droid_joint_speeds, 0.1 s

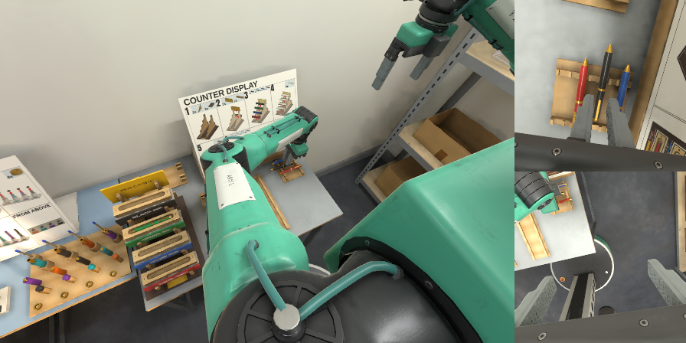R joints 74 53 -53 128 -83 115 -107, 437 -246 1254, 0 0 -100, 0 -100 0, 110. L joints 57 -4 -90 58 57 -82 -20, 567 -87 835, -1 13 -99, 100 6 0, 16. Torso joints 806. Base. Camera 120 272 1580, 49 -25 -83, -39 -92 5

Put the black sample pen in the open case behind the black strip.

[0.00, 0.00, 0.00, 0.00, 0.00, 0.00, 0.00, 0.00, -0.10, -0.03, -0.03, -0.17, -0.06, 0.14, -0.08, 0.85, -0.001, 0.000, 0.000, 0.00]
